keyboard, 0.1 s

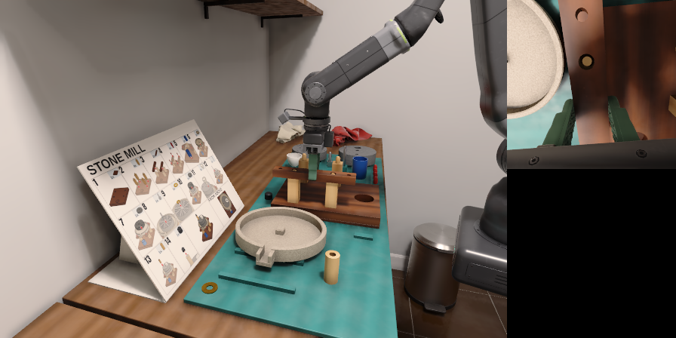R 157 319 819, 0 100 0, 32 0 95, 35. Camera 1258, -1 35 94, 100 2 0

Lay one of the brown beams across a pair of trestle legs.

> z11
